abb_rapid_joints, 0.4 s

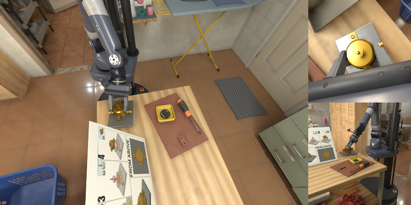R joints -35 20 114 -54 27 -96, 450 172 931, 58 -5 -81, -7 -100 1, 57. Torso joints 462. Base. Camera 774 362 1507, -53 -3 -84, -7 100 0
MoveAbsJ [-34.9,20.1,114.1,-53.9,27.2,-96.3], vmax, fine, tool0;
g_MoveTo 56.7;
Set_torso [461.8];
Set_base [0.0,0.0,0.0];

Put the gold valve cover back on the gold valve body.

MoveAbsJ [-35.0,20.2,114.4,-54.6,27.0,-95.4], vmax, fine, tool0;
g_MoveTo 49.8;
Set_base [0.0,0.1,0.0];
